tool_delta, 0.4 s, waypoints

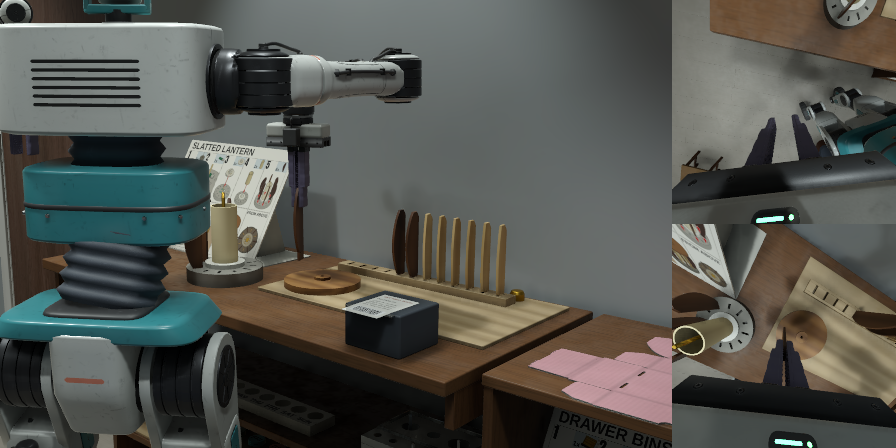R -78 299 1781, 1 100 0, 93 -1 -37, 5. L -613 173 1658, 0 100 0, 92 0 -39, 30. Base. Camera 482, 0 19 98, 100 0 0

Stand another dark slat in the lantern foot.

R438376504501500467495 L500500500500500500500 B500500500
